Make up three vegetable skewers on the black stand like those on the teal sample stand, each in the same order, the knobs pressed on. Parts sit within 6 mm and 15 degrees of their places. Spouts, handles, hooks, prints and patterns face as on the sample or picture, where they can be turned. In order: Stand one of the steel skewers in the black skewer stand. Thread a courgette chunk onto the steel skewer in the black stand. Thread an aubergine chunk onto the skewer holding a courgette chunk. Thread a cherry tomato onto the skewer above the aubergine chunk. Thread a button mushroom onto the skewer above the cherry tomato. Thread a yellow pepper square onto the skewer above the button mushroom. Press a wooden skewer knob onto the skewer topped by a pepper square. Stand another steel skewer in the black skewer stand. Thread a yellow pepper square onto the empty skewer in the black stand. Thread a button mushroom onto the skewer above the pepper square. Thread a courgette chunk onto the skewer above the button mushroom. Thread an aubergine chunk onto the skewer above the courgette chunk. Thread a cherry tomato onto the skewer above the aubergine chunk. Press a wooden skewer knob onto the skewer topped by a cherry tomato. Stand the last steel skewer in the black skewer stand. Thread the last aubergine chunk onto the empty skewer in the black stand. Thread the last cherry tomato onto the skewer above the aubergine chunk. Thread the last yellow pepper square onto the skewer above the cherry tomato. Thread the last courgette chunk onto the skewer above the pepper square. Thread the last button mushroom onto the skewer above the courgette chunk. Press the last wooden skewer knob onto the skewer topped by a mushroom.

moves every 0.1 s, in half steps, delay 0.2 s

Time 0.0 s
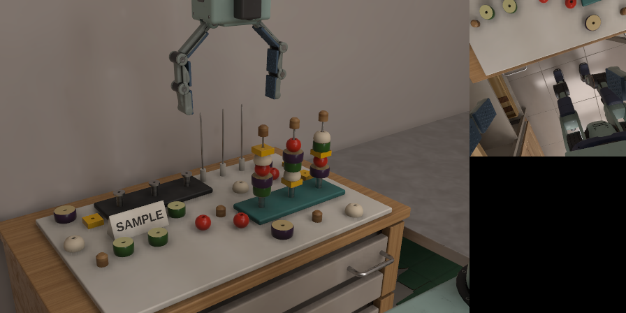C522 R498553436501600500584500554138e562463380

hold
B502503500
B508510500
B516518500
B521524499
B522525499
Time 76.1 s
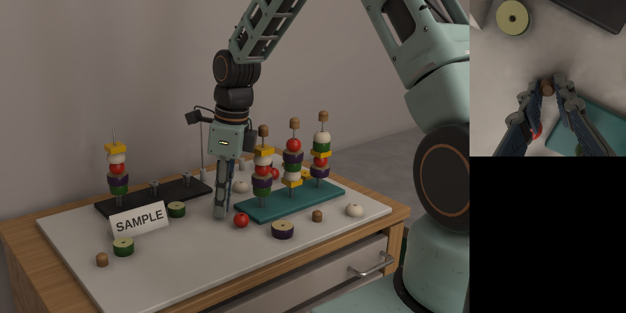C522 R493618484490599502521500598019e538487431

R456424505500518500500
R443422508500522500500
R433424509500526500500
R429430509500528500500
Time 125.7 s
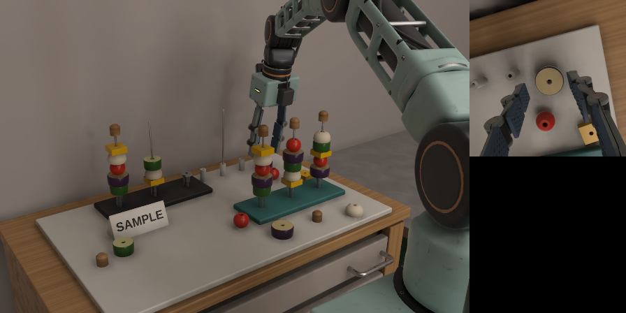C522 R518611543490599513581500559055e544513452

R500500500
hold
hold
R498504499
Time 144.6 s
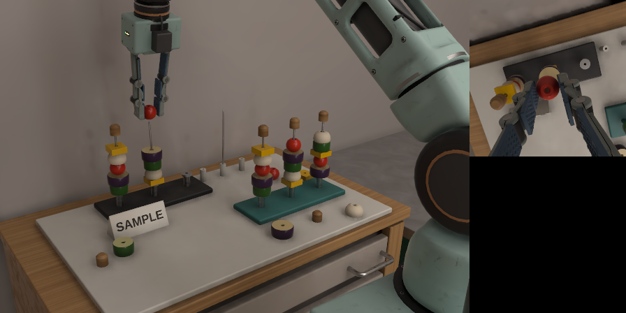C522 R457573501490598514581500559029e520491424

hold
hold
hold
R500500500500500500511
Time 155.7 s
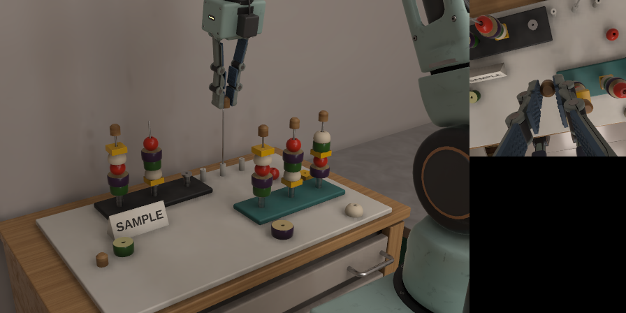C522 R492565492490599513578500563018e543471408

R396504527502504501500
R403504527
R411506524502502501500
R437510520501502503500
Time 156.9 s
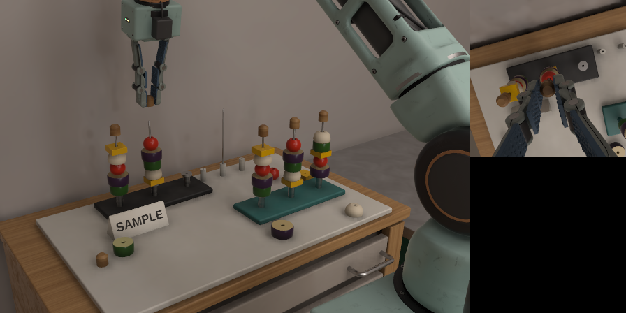C522 R457567502489598514580500559018e520491424

R498528495
R499528497
R500524500
R503524499
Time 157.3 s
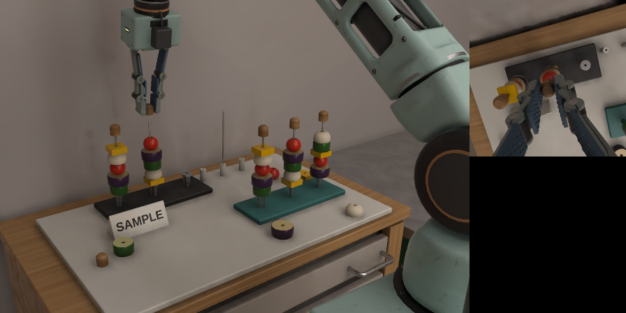C522 R457572501489598514580500559018e520491424

R504522497
R507522495
R507520495
R507524495
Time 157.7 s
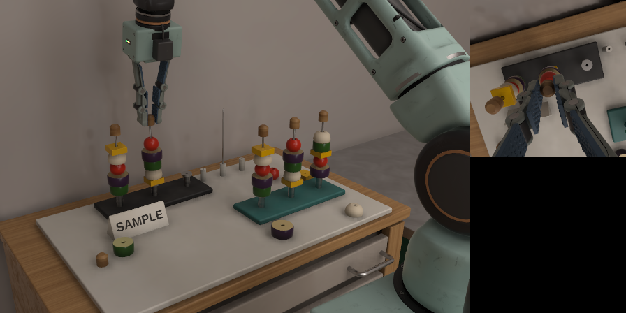C522 R457577501489598514580500559018e520491425

R504532497
R502540496497502496500
R501536498
R501532498
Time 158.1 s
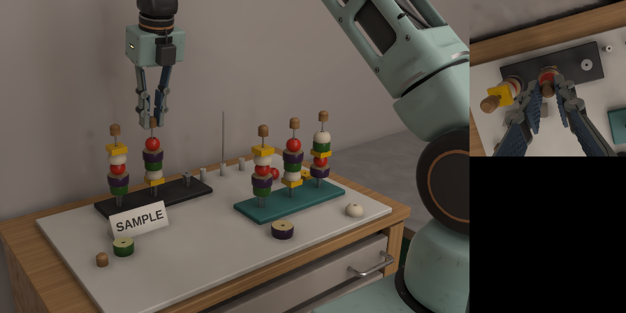C522 R458579500488598515580500559018e521490424

hold
hold
R503518499
R503506499495500497513
R502502501
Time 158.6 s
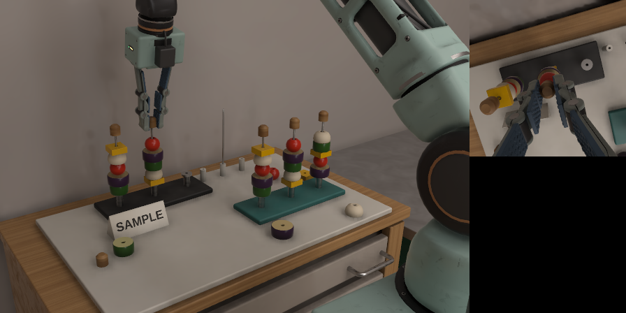C522 R458579500489598516581500559018e520490424

R500494500
R499480497
R502470501500500500494
R512460511
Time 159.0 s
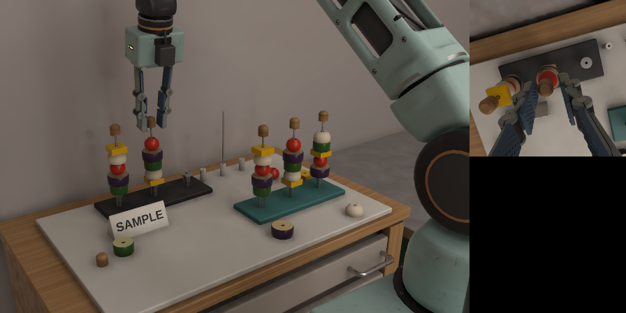C522 R458579500490599514581500559031e520491424

R525456525502500501500
R545468543504500502500
R561484559504500502500
R572498569504500502500
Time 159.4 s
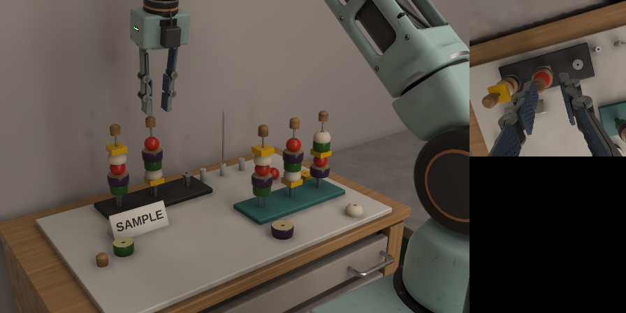C522 R462570504489598515581500559031e522490424

R572508569504500502500
R572510569504500502500
R570512568504500502500
R566512563504500502500
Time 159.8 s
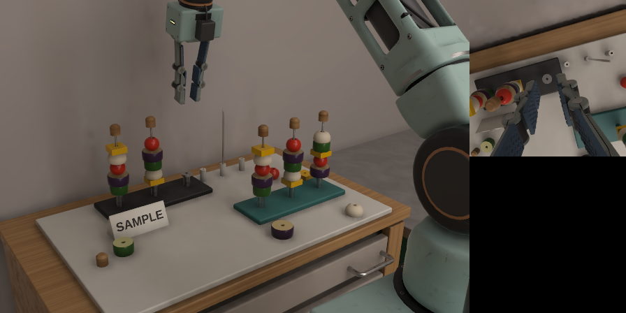C522 R477570518488598517581500559025e529490430

R557510554504500502500
R541506541
R525504525
R511502513502500501500
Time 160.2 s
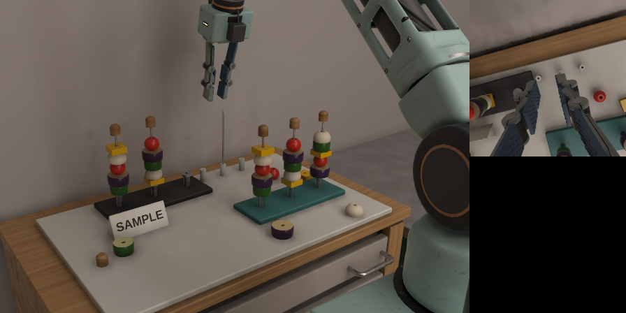C522 R490572531486597518581500559025e535495437

hold
hold
hold
R501512498
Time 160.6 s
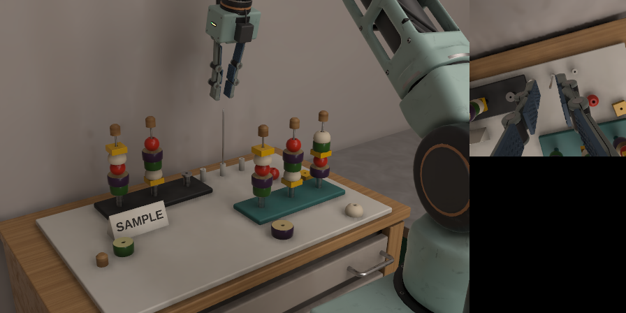C522 R493572533485597519581501559025e536496439

R501526498
R503540499
R503546499
R504540497
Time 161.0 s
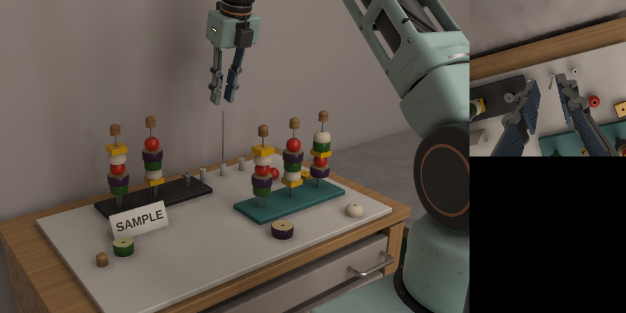C522 R493576533485597519581500559025e536496439

R501528498500500500475
R500516500
R500508500
hold
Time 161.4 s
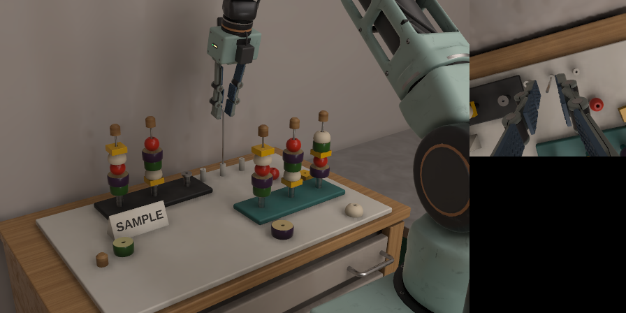C522 R493584533485597519581500559021e536497440

hold
hold
hold
R500482500
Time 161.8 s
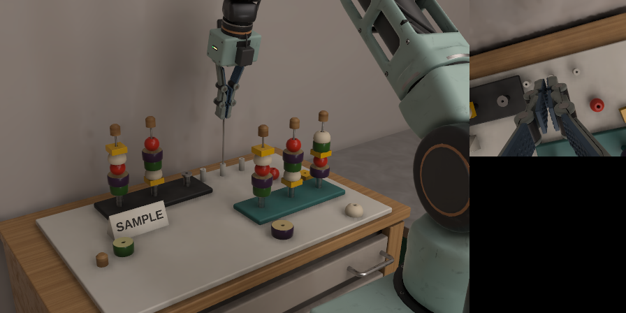C522 R493584533485597519581500559002e536497440

R499464497
R495442493
R486432483
R467442457
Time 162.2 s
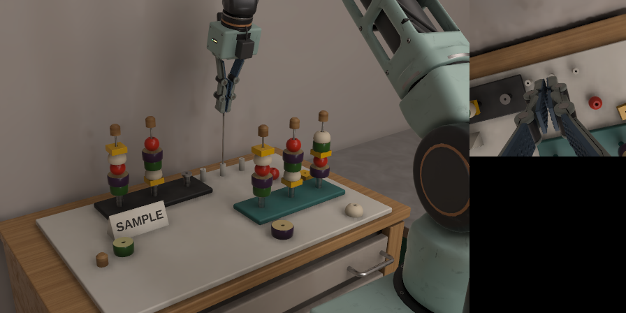C522 R493579532485597519581500559002e536496439

R448466433
R439484421
R443494425
R457500445
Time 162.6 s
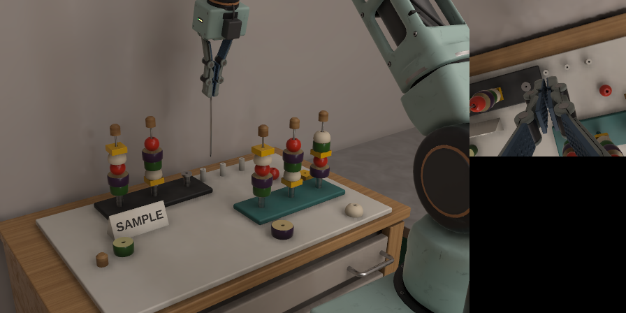C522 R485569522485597520581500559002e535489432

R472502464
R486500483
R496500495
hold
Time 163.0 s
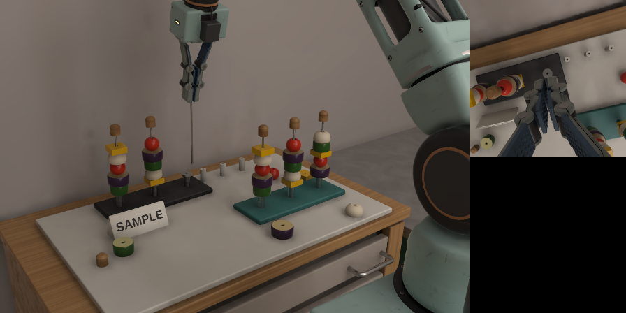C522 R477569511486597520581500559002e532484424

hold
R499502502
R497506501
R495508502
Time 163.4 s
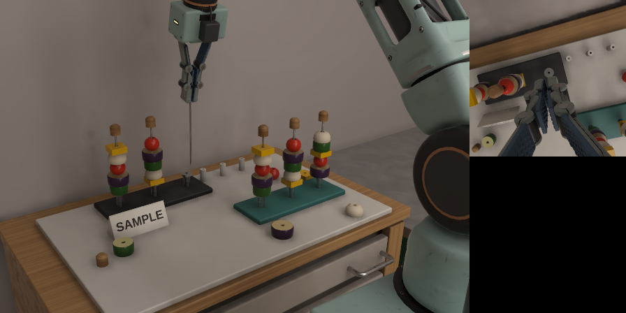C522 R476568511486597519581500559002e532484424

R493510501
R493510501
R495510502
R495508502
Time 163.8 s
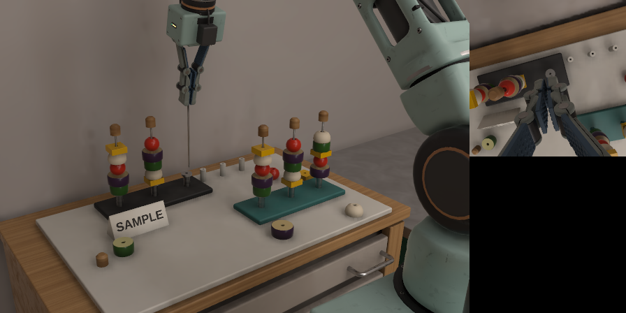C522 R475570511486597519581500559002e531485424

R495508502
R495510502
R497510501
R500510500
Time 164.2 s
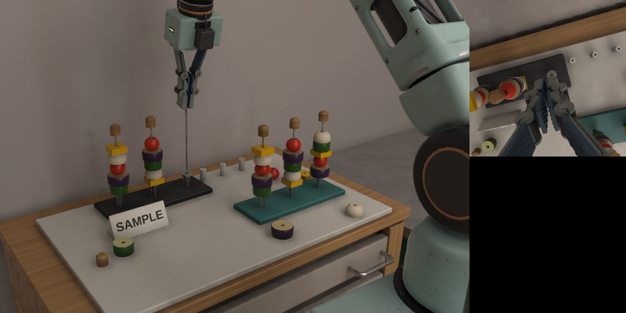C522 R474572512486597519581500559002e530486425

R500512500
R500512500
R500512500
R500510500
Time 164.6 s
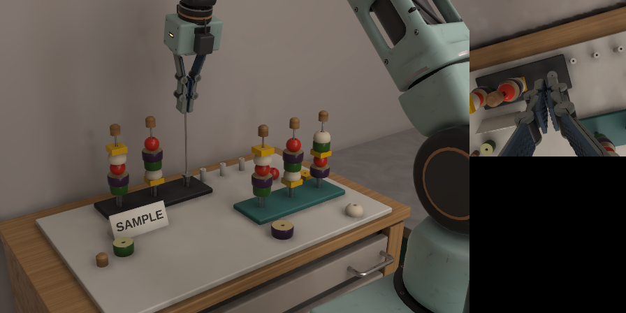C522 R474575512485597519581500559002e530486426

R500510500
R500512500
R500512500
R500512500
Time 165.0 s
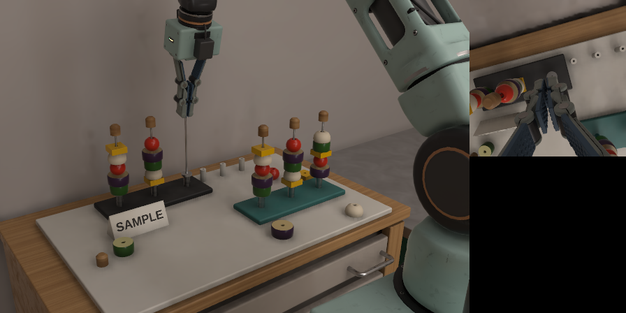C522 R474577512486597519581500559002e529487426

R500510500
R500510500
R500510500
R500510500
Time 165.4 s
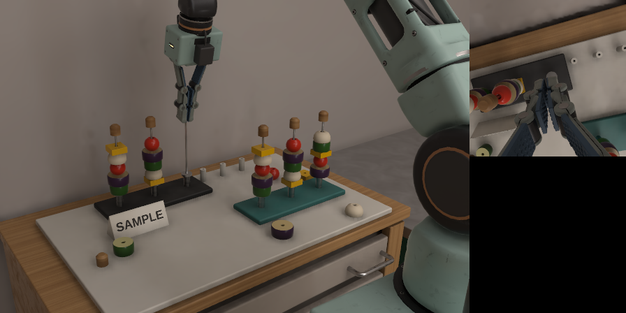C522 R474580512486597519581500559002e529487427

R500510500
R500508500
hold
R500500500
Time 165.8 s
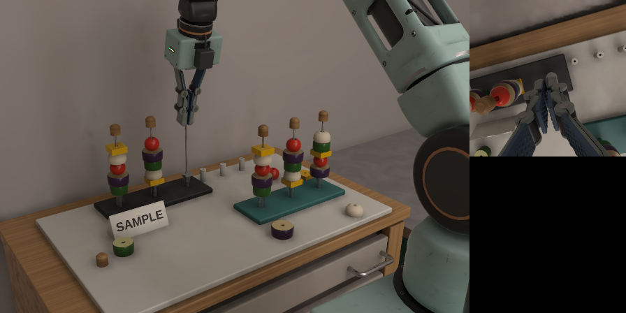C522 R474581512485597520581500559002e529488427

hold
hold
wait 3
R501500498501500498517
R501496498
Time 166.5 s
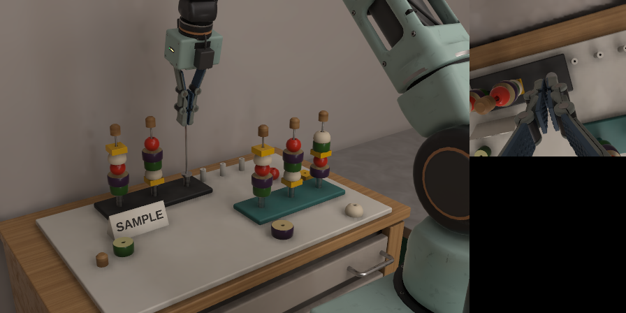C522 R474581512485597519581500559002e529488427

R502484496
R508470493500498500540
R525458475498494499532
R545456456498490499500
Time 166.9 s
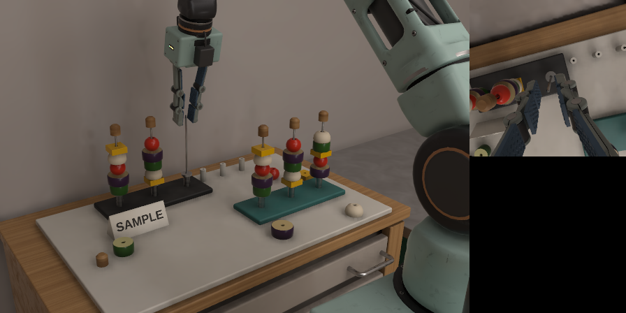C522 R474579511486597520581499559027e529487426

R561464442498486499500
R572476435496482498500
R576486432495482497500
R575492430496482495500
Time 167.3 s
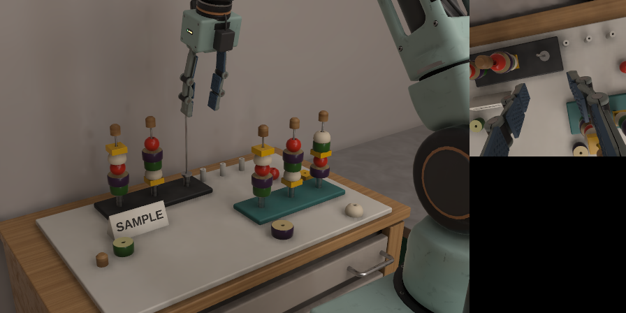C522 R485571501485597518575499566055e537478418

R575496430497480496500
R576500428497480496500
R575504430496482495500
R573512433496482495500
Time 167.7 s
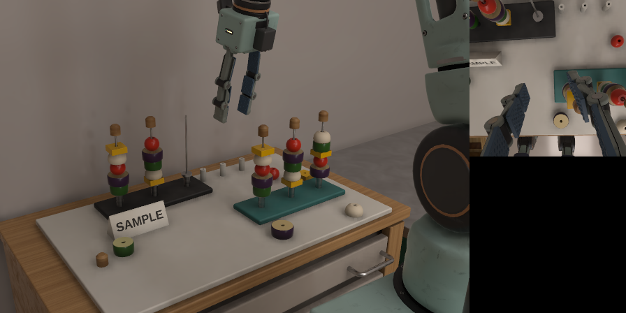C522 R501569486485598514565499576055e548468405

R565536440495484497500
R557560447496486498500
R545582461497490496500
R532592472499494497500
